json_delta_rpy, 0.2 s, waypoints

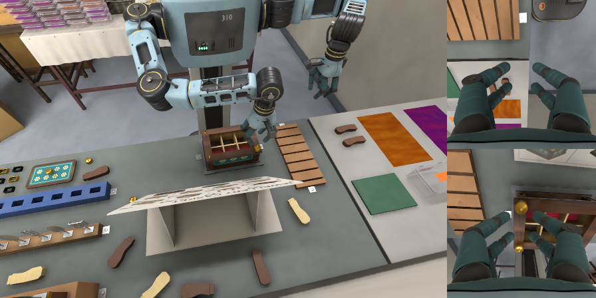R 428 80 124, -3 -1 -100, 5 -100 0, 32, tips 18 -24 131, 19 24 131, -19 20 130, -19 -20 130. L 310 341 180, 1 0 -100, -100 4 -1, 32, tips 19 24 131, 19 -25 132, -19 -23 131, -19 24 131. Base. Camera 840 -119 691, -56 11 -82, 20 98 -1

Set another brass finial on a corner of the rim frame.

{"right": {"position": {"x": 0.0, "y": 0.0, "z": 8.0}, "rotation": {"roll": 0.1, "pitch": -1.3, "yaw": -0.2}, "thumb": {"thumb_x": 0.0, "thumb_y": 0.3, "thumb_z": 0.0}, "index": {"index_x": 0.0, "index_y": -0.1, "index_z": 0.0}, "middle": {"middle_x": 0.0, "middle_y": 3.7, "middle_z": 1.0}, "ring": {"ring_x": 0.0, "ring_y": -4.0, "ring_z": 1.0}}, "left": {"position": {"x": 0.9, "y": -0.4, "z": 0.2}, "rotation": {"roll": 0.0, "pitch": 0.0, "yaw": -0.2}, "grip": 0.28, "index": {"index_x": 0.0, "index_y": -0.1, "index_z": 0.0}, "middle": {"middle_x": 0.0, "middle_y": 0.1, "middle_z": 0.0}, "ring": {"ring_x": 0.0, "ring_y": -0.5, "ring_z": 0.1}}, "base": {"forward": -0.2, "left": -0.1, "turn_left": 0.0}}
